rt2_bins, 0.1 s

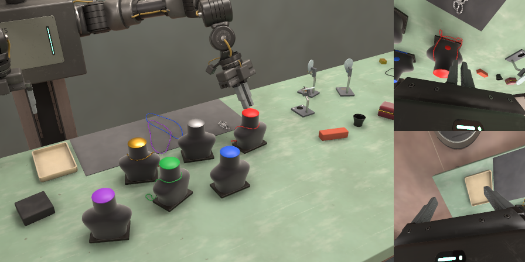R 449 -82 153, 0 0 -100, 0 100 0, 110. L 627 571 110, 41 21 -89, -31 95 8, 9. Camera 1556 20 684, -79 32 -53, 40 92 -3

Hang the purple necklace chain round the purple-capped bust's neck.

0 128 128 128 128 128 128 0 128 128 130 128 128 128 233
